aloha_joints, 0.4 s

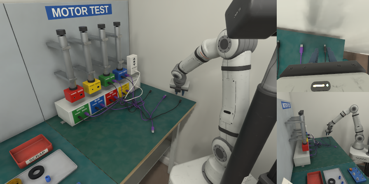R joints -2 11 121 -41 32 76, 557 -60 72, 37 -34 -87, -68 -74 0, 30. Torso joints 329. Base. Camera -269 484 616, 83 -26 -49, -30 -95 0
[-0.036, 0.193, 2.108, -0.707, 0.567, 1.332, 0.27, 0.329, 0.000, 0.000, 0.000]

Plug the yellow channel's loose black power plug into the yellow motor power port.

[-0.016, 0.223, 2.137, -0.774, 0.517, 1.403, 0.27, 0.329, 0.000, 0.000, 0.000]
